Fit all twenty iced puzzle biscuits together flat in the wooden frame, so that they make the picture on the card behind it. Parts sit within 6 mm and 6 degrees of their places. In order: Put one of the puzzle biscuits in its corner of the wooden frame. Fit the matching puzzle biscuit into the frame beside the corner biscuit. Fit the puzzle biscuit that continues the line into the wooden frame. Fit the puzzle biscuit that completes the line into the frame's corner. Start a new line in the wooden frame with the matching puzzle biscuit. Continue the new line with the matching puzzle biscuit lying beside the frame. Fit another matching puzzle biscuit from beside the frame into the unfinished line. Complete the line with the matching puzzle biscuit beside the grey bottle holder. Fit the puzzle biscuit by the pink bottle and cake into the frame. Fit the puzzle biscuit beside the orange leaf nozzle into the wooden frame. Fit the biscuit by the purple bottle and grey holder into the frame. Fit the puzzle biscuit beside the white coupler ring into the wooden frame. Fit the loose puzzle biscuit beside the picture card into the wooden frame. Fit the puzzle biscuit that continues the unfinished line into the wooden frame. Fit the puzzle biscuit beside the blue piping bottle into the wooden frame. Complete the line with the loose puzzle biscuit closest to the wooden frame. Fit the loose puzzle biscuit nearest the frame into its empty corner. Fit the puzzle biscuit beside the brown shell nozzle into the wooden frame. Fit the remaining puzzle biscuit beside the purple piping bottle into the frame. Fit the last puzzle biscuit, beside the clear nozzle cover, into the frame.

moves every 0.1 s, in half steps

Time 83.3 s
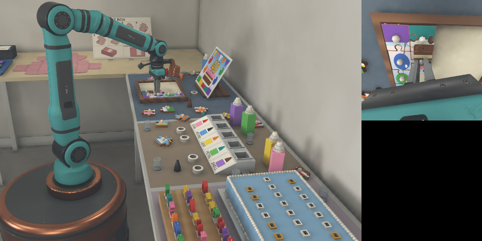C524 R471666719500600500457500590012

hold
R500500500500502500515
hold
hold
hold
R499496498
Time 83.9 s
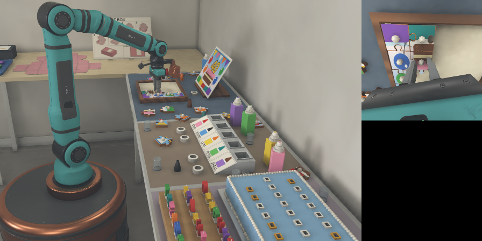C524 R472667719500600500458500591027

R499480498
R500460503
R501444524
R505440551
R512450586
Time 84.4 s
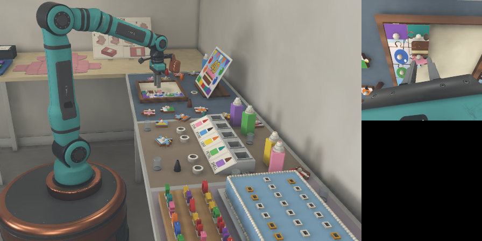C524 R472659723500600500458500591027

R517466610500498500500
R517480624
R517488627
R517492630
R518496628
